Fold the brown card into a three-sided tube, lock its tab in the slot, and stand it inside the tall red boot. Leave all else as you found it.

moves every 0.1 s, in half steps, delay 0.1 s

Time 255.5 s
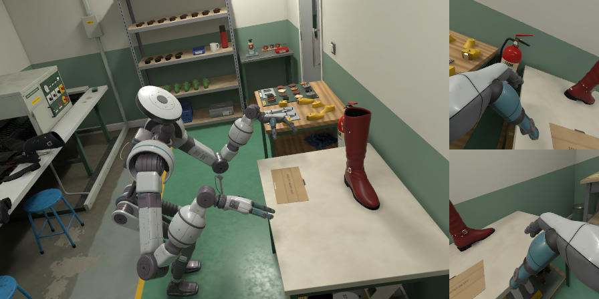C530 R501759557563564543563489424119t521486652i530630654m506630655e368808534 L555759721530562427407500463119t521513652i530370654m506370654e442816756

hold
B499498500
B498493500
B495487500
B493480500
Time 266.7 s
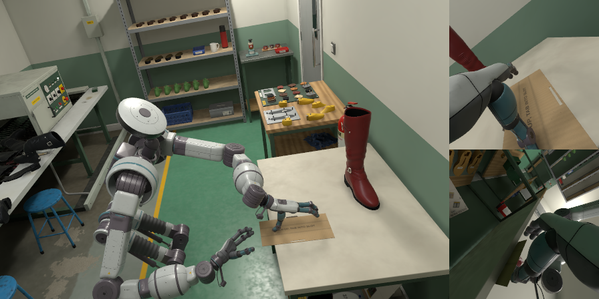C530 R485801550594466502501510600104t522496653i530620654m506620654e320812511 L540787552530596500404530499119t521544630i530340631m506340631e476751666

R503502497
Lt507498502
R503504497
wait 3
R516500502
R532498505
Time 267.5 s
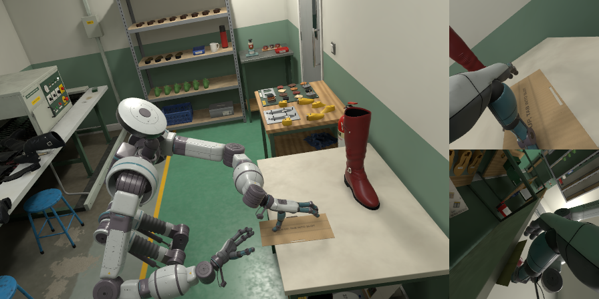C530 R485801550594466502501510600104t522496653i530620654m506620654e321812511 L540787552530596500404530499119t521545630i530340631m506340631e476751666

R554496509500502500500
R565494512t500499500
R564490510500502500500 Lt506497502
R552486508499502501500t500498500i500501500m500501500
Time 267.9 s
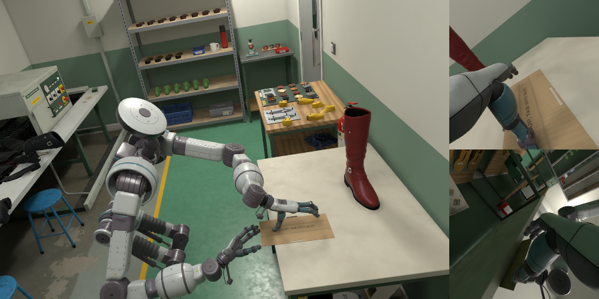C530 R494800552594465501502510600104t522496653i530620654m506620654e330814509 L540787552530595500405530499119t521545630i530340631m506340631e476751666

R530480505i500502500
R513474502t500502500i500498500m500498500 L501516496500496489500
R503472497t499504501i500496501m500499500
R503470497t499510501i500492501m499497500
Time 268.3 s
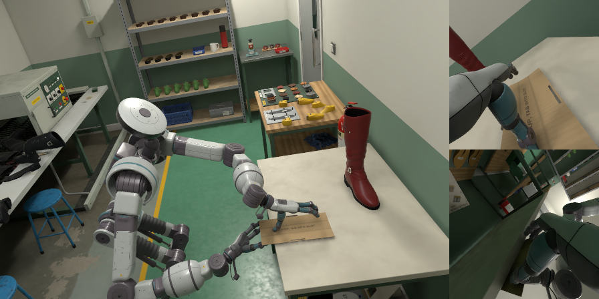C530 R501796553594466500503510599106t523494653i530621654m507621654e338813506 L540787552530595500405530499119t521545630i530340631m506340631e476751666

R501470499t498516501i500489501m499494500 L501516499t506497502
R503474500t497518501i500489501m499494500
R503478500
R503482500501500499500t497515500i500492500m499492500
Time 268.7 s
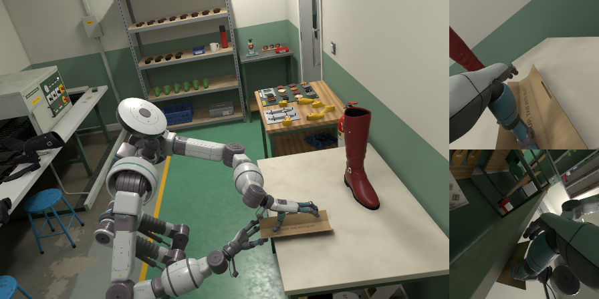C530 R501791553594466500504510599089t525504654i529609655m507617654e338810502 L540787552530595500405530499119t522545630i530340631m506340631e476751666

R503486500m498491500
R503490500t497509499i500495499m498491500
R503492500t497511499i500493499m499490500
R501492499t497512498i500491498m499489499
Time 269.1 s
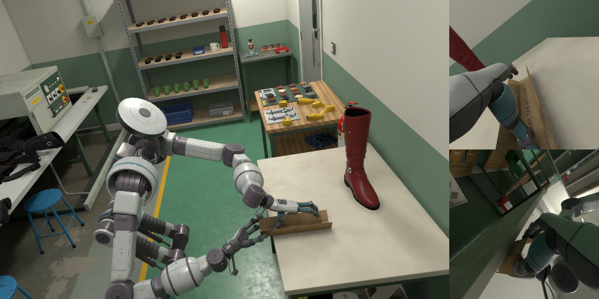C530 R501788553594466500504510599071t525514654i530602655m507610654e339810501 L540787552530595500405530499119t522545630i530340631m506340631e476751666

R501492499t497513498i500489499m500489499
R501494499t497514498i500488499m500489499
R501496499t497513498i499487499m500491500 Lt505497502
R500498497t498513498i499487498m500492500
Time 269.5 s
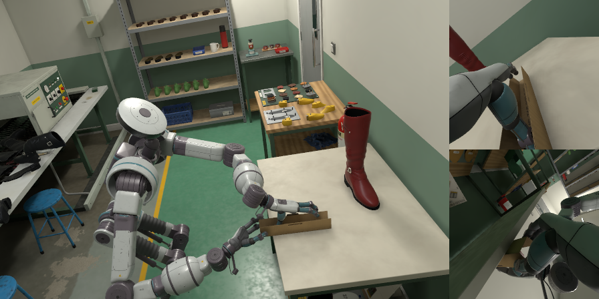C530 R501787553594466500504510599054t524523653i530595654m506599653e339809500 L540787552530595500405530499119t523545630i530340631m506340631e476751666

Rt500513498i499487498m500493500 Lt502496502
R500500497t501508499i500491499
R497502497t500501500i500498500m500501500 Lt501496502
R493504499t500497500i500503500m500505500 Lt501497502
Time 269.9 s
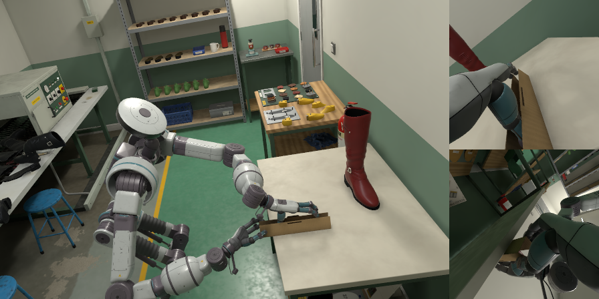C530 R501786552594466500504510599040t523529652i530590654m506590653e339809500 L540787552530595500405530498119t524545630i530340631m506340631e476752665

R480506500t500497500i500503500m500506500 Lt500497502
R469508500t500498500i500502500m500504500
R462506501497500503500t500499500m500502500
R460506502493500504500t500499500i500502500m500503500 Lt500497502
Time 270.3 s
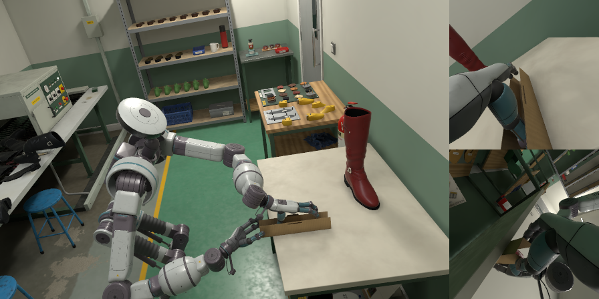C530 R497787552594466500504510599052t523524653i530595655m506597654e335808501 L540787552530595500405530498119t523545630i530340631m506340631e476752665

R472502508483502508500t500493500i500508500m500507500 L503516500
R486502514473506512500t498500501i500501500m500500501e508406414
R498498516472506514500t498505500m500494501e532386398 Lt500497501
R501500516474504514500t499512500i500499500m500488500e546376401 Lt500497501
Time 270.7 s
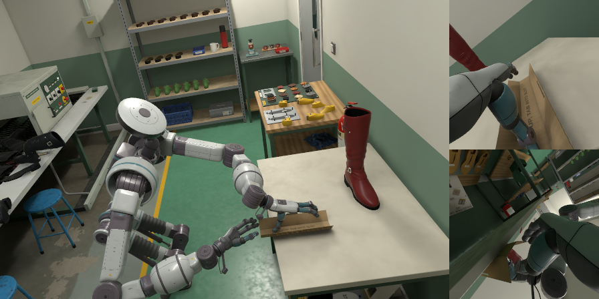C530 R491787554596471502505522598061t523519653i530600655m506602654e331796490 L540787551530595500405530497119t522544630i530340631m506340631e476752665

R503498514477504511500t500512500i500501500m500488500 Lt500497501
R503498514480504511500t500509500m499489500
R503500511483502511500t500502500m500494500e571368433
R501500510484502510500t500503500m500495500e563390453
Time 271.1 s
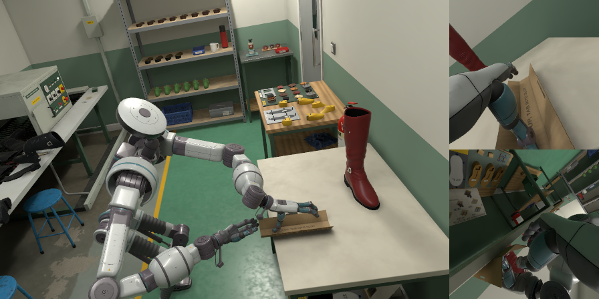C530 R491787558598479503506538592041t522532653i530599655m506588655e343770472 L540787551530595500405530497119t521544630i530340631m506340631e476752665

R503502509486502508500t500502499i500497499m500499499e555408465 Lt501498501
R503500509486502508500t500499500i500499500m500499500e555416474
R503500509484502507500t500501500i500497500m500498500e550430482
R503500509484502507500i500494500e540444486 Lt501498501
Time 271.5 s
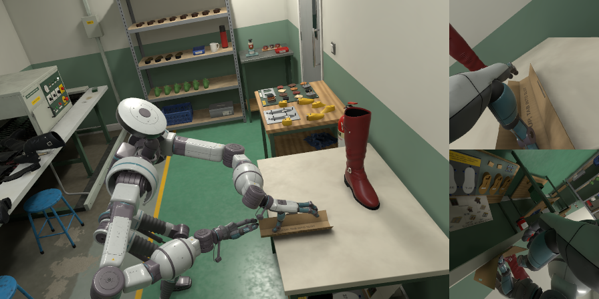C530 R491787560599485503505548588036t522534653i530597654m506584654e355750464 L540787551530595500405530497119t521544630i530340631m506340631e476752665

R501500507486502508500i500491500e533460493
R501500507484504510500i500489500 Lt500499501
R501502507484504510500i500489500
R503500509486502508500t500505499i500499500m500498500
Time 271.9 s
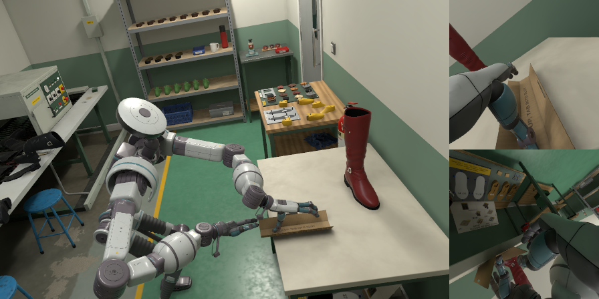C530 R491787561600491502504558581030t522535653i530589654m506582654e362742462 L540787551530595500405530497119t521544630i530340631m506340631e476752665

R501502510484502510500t499500500i499500500m500499500 Lt500498501
R501500513483502511500t500499500i500498500
R501500513483502511500t500501500m500499500
R503500509489502506500t501508498i500494499m500498499
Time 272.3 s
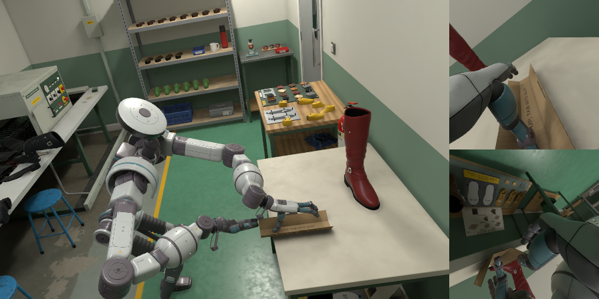C530 R491787564600497501501567574026t521536653i529585655m506581654e366742462 L540787551530595500405530497119t521545630i530340631m506340631e476752665

R503502503t500499500i500498500m500501500
hold
hold
R507502499499500501500t500500501i500499500m500498500
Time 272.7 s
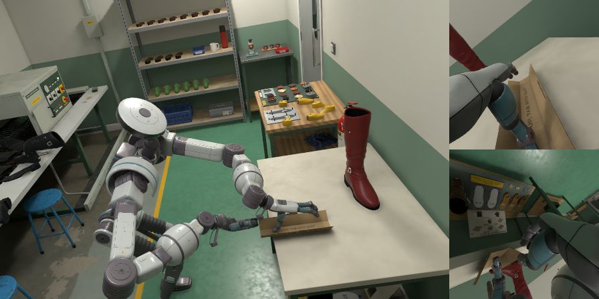C530 R491787565600500500500571570023t521537653i530581654m506581654e368743463 L540787551530595500405530497119t521545630i530340631m506340631e476752665

R514502497t500504500i500495500m500495500
R523504495494498500500
R528506492492498500500t500505500i500495500m500495500
R526504492t500504500i500495500m500495500
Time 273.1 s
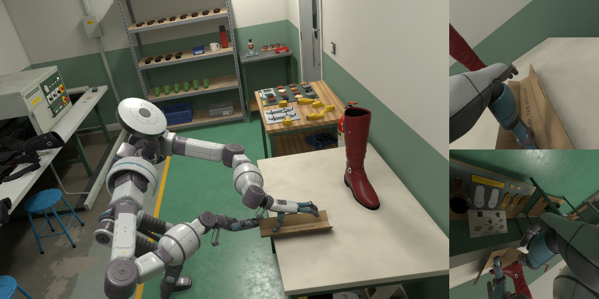C530 R494788564600500501500572569018t521538653i530577655m506577654e370745463 L540787551530595500405530497119t521545630i530340631m506340631e476752665

R520502495496500501500t500504500i500495500m500495500
Rt500504500i500495500m500495500 Lt501497502
R504502499t500504500i500495500m500495500
R501502499503500500500t500504500i500495500m500495500
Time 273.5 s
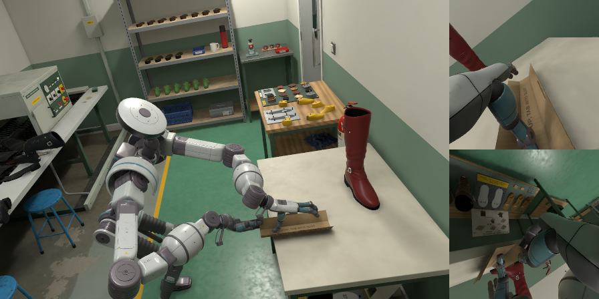C530 R498788563600500501499575566008t522543653i530572655m506571654e372746464 L540787551530595500405530497119t521545630i530340631m506340631e476752665

R501502499507500499500t500504500i500495500m500495500
R501500496517500500500t500504500i500499500m500496500
R501496493530500502500t500504500
R502494490540500500500t500504499i500496499m500498499
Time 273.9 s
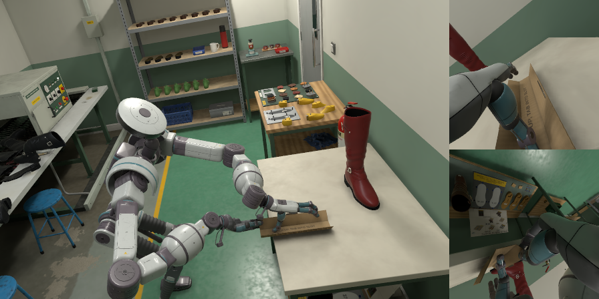C530 R497788563600500501499571570000t522547653i530567655m506566655e371746463 L540787551530595500405530497119t522545630i530340631m506340631e476752665

R503496489542500500500t501513495i500488496m500495497
R503498492538498499500t502521491i499482493m500492495
R503498492533498499500t503524490i499482492m501491495e475510500
R503498492531500500500e473522504 Le501500504
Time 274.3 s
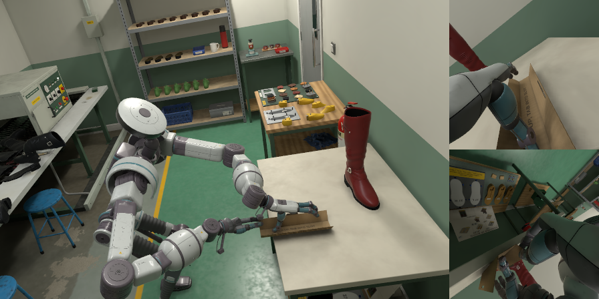C530 R498787561600500501499549587000t522549653i530566655m506566654e365744463 L540787551530595500405530497119t522545630i530340631m506340631e476752665

R501498493531500500500m501491496e467540507
R501500493530500499500 L504516501t500498501e503490506
R507500490530500499500 L508516500e504486504
R517500489530500499500 L520514500e504480504
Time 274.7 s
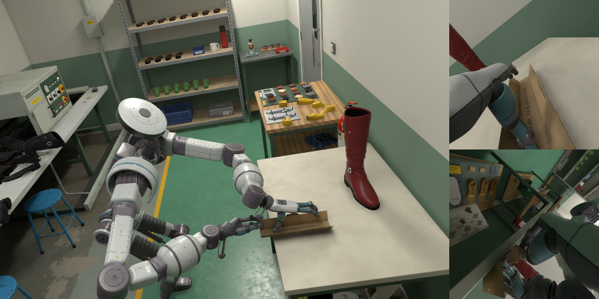C530 R498786560600500502498529596000t522549653i530565654m506566654e359751464 L540787551530595500405530497119t522545630i530340631m506340631e476750665

R530500490528502500500 L531510503t500497502e504484501
R544502493525502500500 L545508503e501486499
R548502495525500500500 L548502503
R542502495524500499500 L544492502t499496502
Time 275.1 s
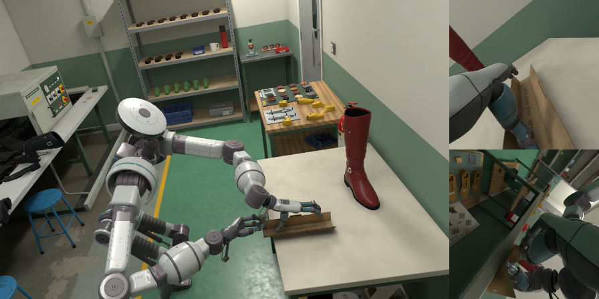C530 R502786558600500502498509600000t522549653i530565654m506566654e355767469 L545787551531595501405531497119t522545629i530340631m506340631e477746664

R533502493523500500500 L535472499
R520502495520500500500 L521442496500504494500
R507502496520500500500 L504420487501504496500t500502499e509444492
R500504497523502500500e480562537 L488420470506502497500t501503498e504418473
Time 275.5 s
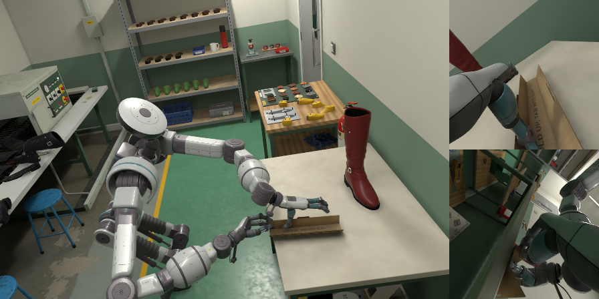C530 R509786557600500502498493600000t521549653i530565654m506566655e357778475 L552781551533594501406533498119t521541632i530340631m506340631e477742663

R500504494525502500500 L474436447510502499500t501503498e495426443
R500504492531500500500i499485494m501489495 L464462423514502500500e481450412
R500506492534500500500 L461492412517500500500t500501499e468474391
R501506493535500502500 L466514408520500500500e457490382
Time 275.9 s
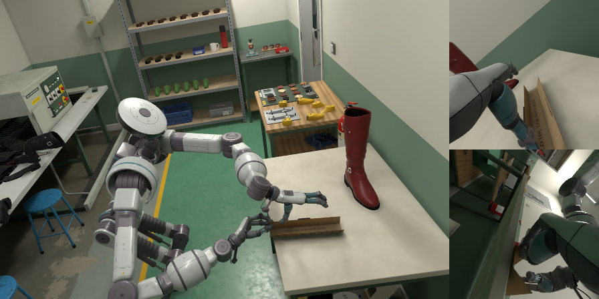C530 R509786556600500502498475597000t521549653i530565654m506567655e353791482 L547768542534594506406534502119t521544631i530340631m506340631e477729652

R500508494535500502500 L474534422518500499500e456510392
R500508494537500500500 L486556452514500500500e464532426
R501510496537500500500 L496564487510500499500
R501510496533500502500 L501548524
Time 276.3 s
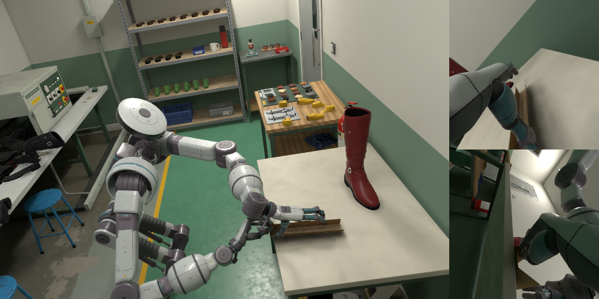C530 R509786554600500502498452588000t521549653i530565655m506566655e349804493 L541774526533592518406533505119t521544630i530340631m506340631e468730631

R501508499527500502500 L500526548
R501508501516500502500 L502502559
R503506503507502501500 L501492558e529494564
L500488551t500501499
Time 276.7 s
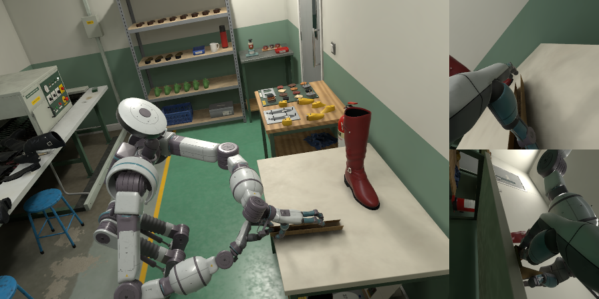C530 R509787553600500502498437577000t521549653i530565655m506566655e347812502 L542780534535592520406534506119t521544630i530340631m506340631e471734639

L501492541
R501504501497500500500 L501496533
R501504501494500500500 L501502527
R501502501489500500500 L500504520
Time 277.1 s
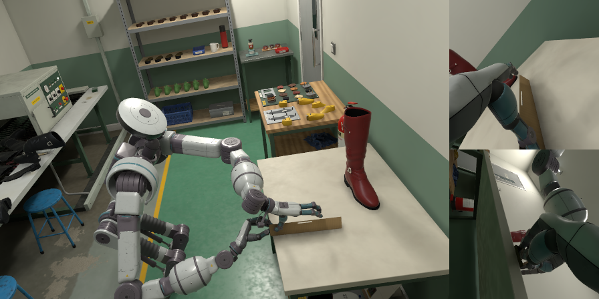C530 R509787553600500502499436577000t521549653i530565655m506566655e347813503 L541778543534592520406534506119t523544630i530340631m506340631e475733649

R503500503482500501500 L500504514t497501499
R503500503479500501500 L500506511
R503498503477500500500 L501508510t495502498
R503498503477502500500 L501510510t494502498
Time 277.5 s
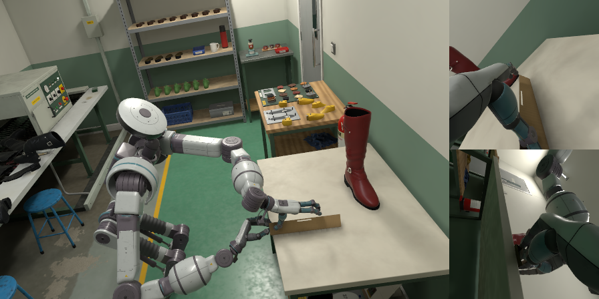C530 R509787554600500502498444583000t522549653i530566655m507565654e348808498 L541778546533592520406533504119t525544631i530340631m506340631e476734651

R503498503476502501500 Lt493502498
R503498503476500501500i499482492m500491495 L501508507t492502498
R504498501477500500500 L501508507t492501498
R504500501477500500500 Lt492501498
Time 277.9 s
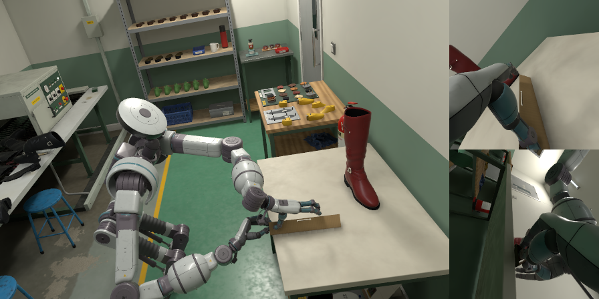C530 R509786555600500502498458591000t522550653i530566655m506565654e349801490 L541779547533592520406533504119t524545630i530340631m506340631e476734652

R503500503477502500500
R503500500480502500500 L500504503
R503500500487500501500
R503500500493500501500
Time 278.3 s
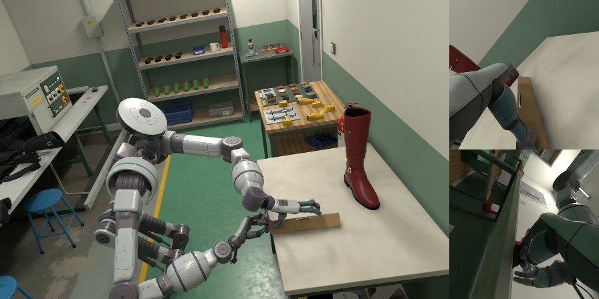C530 R509786556600500501499471596000t522550653i531566655m506564654e352794484 L541779548533592520406533504119t520545630i530340631m506340631e476735653

R503502497
R503502497 Lt497501499
hold
L501504501
L501498496t498501499
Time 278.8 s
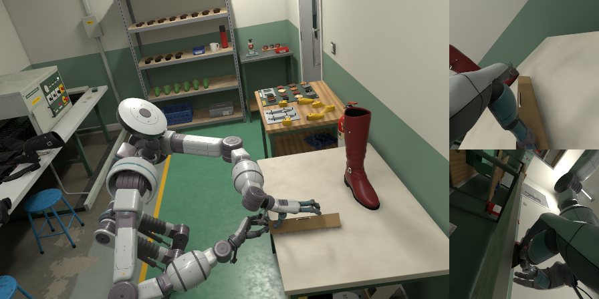C530 R509786556600500502498473596000t522550653i531566655m506564654e352791483 L541779548533592520406533504119t520545630i530340631m506340631e476734653

L500486492e500484497
L500464489e501470493
L500444497t500501499
L494438523t502500500
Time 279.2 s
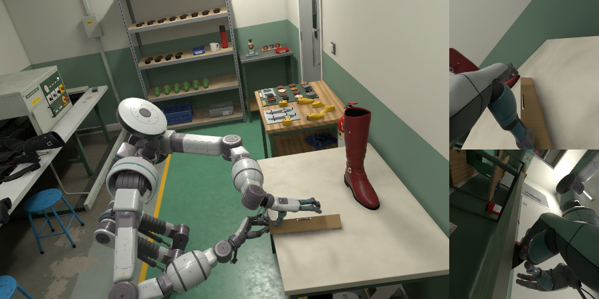C530 R509786556600500502498474596000t522549653i531566655m506564654e352791483 L541774546534592520406533506119t518545629i530340631m506340631e476731652

L490444555497502500500t503500501
L481462589493504501500e523490609
R501494501500502500500 L475478614491506503500e523498637
R503478503504504501500 L472488628491506503500e516504650
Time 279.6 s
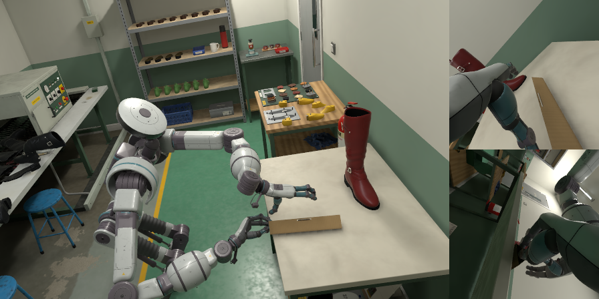C530 R509786556600500502499474596000t522549653i531566655m506564654e352791483 L538764559535592516406534507119t521545630i530340631m506340631e479727664

R507450504511508506500 L468494633493504501500e506510651
R513412504520514509500 L468492633491504503500e496508650
R517386506527518510500 L466492634491504503500e484514650
R517370506531522512500 L468492635491504503500e475512651
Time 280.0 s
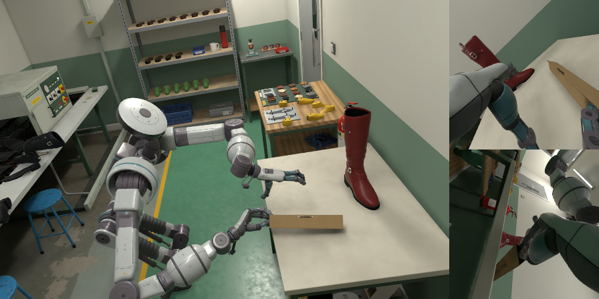C530 R511774556600505495507464593000t522549653i531566655m506564654e355789481 L532762586535593509406534509119t521545630i530340631m506340631e481728696

R518364504532522513500 L468494633491504503500e466508645
R518366504531522514500 L469494631493504504500e456508644
R518368504531522512500 L471494627494504503500e448508638
R518376504530520510500 L472496620494504503500e441506634
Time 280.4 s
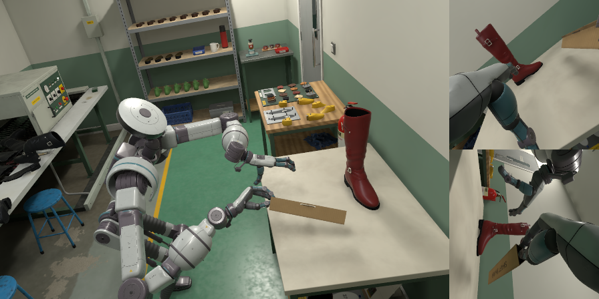C530 R515746556597518482525446580000t522549653i531566655m506564654e367784479 L525760613535594502407534510119t521545630i530340631m506340631e474731726

R517384506528518512500 L473496613493504501500e435504625
R517386503525518512500 L475494606493504501500e431502615
R516392504525518512500 L475494600494504503500e427500608
R516394504527518510500 L478496592494504503500e427498597
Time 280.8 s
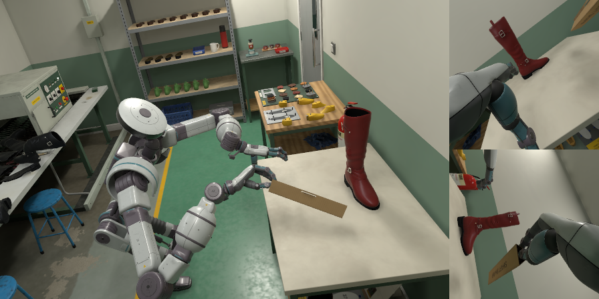C530 R518723557592531475540434564000t522549653i531566655m506564654e388780480 L520759635535594497407535511119t521545630i530340631m506340631e461731752

R516394502525518509500 L484496572496502501500
R516396502524518510500 L487498555496502501500
R517392500525518512500 L493496535
R518388502525518512500
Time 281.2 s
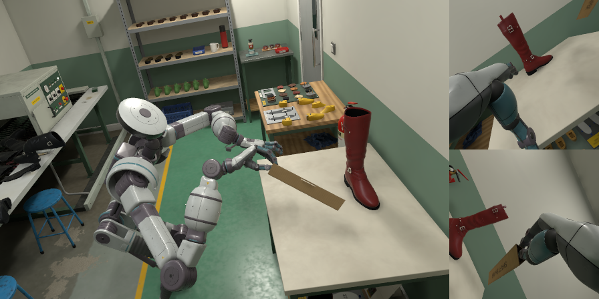C530 R521702557585543470552428546000t522549653i531566655m506564654e412775488 L517758649534594493407534512119t521545630i530340631m506340631e448731768

R518384502527518510500 L499500504
R518380502528520512500
R518376502530520513500
R520368503530522513500
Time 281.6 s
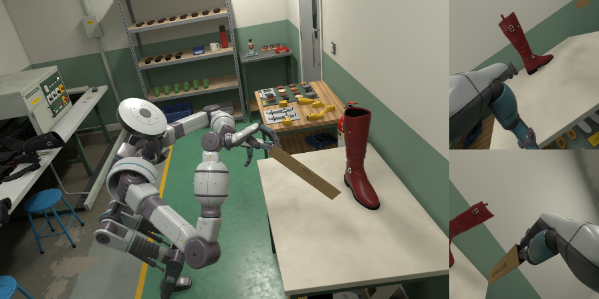C530 R525678557577556470563426523000t522549653i531566655m506564654e439760500 L516758650533594493407534512119t521545630i530340631m506340631e446731771

R520364500531522514500
R521362499532524513500
R521362499532524513500e560354573
R523364497532524513500e543350570 L500500500
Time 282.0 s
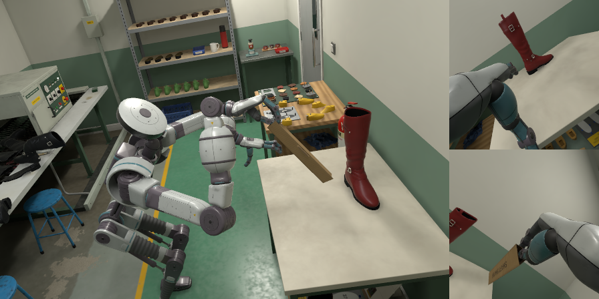C530 R529651557566571473572431496000t522549653i531566655m506564654e459733517 L516758651533594493407534512119t521545630i530340631m506340631e446731771

R523364497532522513500
R523364497531522512500
R524364496531522512500
R524370496528522512500
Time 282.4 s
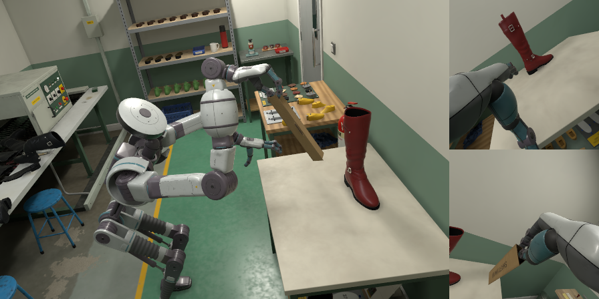C530 R532623557554583482577444470000t522549653i531566655m506564654e466702532 L516758651533594493407534512119t521545630i530340631m506340631e446731771

R521382496527522510500 L500500500
R518410496521518507500
R514442494514512503500
R510474493
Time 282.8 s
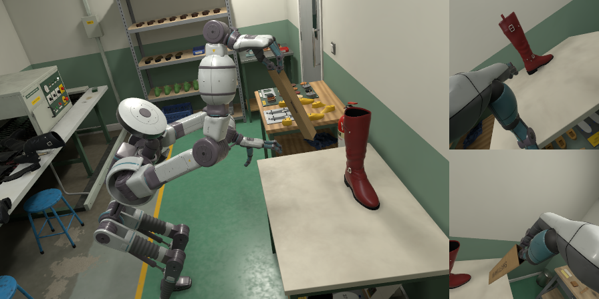C530 R535601558544589492576458450000t522549653i531566655m506564654e462672548 L516758651534594493407534512119t521545630i530340631m506340631e446731771

hold
R507504496
hold
hold
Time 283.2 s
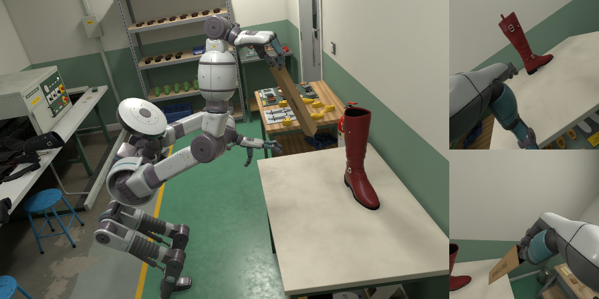C530 R536599557545589492575458449000t522549653i531566655m506564654e460668550 L516758650533594493407534512119t521545630i530340631m506340631e446731771

hold
R500498500
hold
hold
